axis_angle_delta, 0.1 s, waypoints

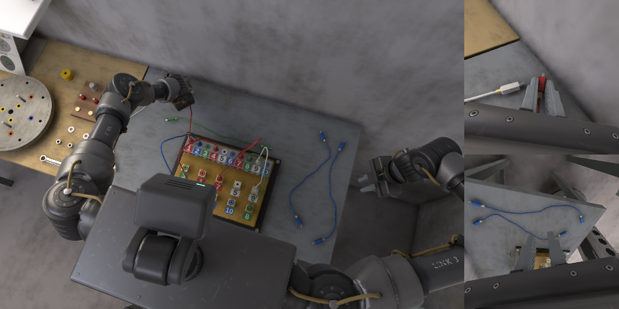R 413 -380 197, -13 28 -95, -91 -42 0, 21. L 664 403 22, 58 55 -60, 69 -72 0, 13. Base. Camera 83 -101 1238, 27 13 -95, 31 -95 -4

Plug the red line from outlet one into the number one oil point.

right position: -0.1 0.0 0.0; rotation: 0.85 0.22 -0.48 0.7
left position: -1.0 -1.6 3.7; rotation: -0.51 0.50 -0.70 5.3; gripper: 0.0
base: 0.0 0.0 0.0
